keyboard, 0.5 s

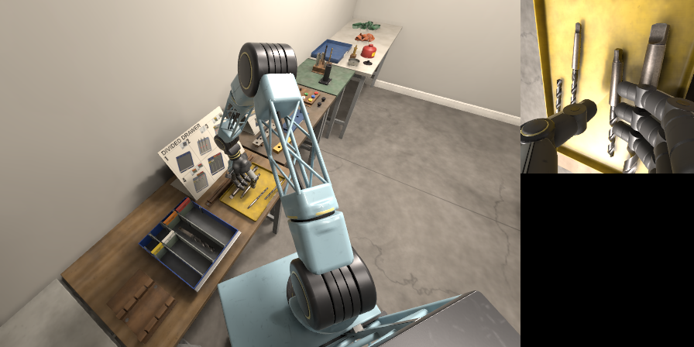R -59 895 662, 31 93 -18, -80 36 48, 23, tips 0 -26 176, 30 21 177, 0 21 177, -30 20 177. Camera 941, 0 78 63, 100 0 0

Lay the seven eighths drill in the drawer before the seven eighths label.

> d11 f2 s6 z6 index 0 1 1 middle 0 1 0 ring 0 3 1
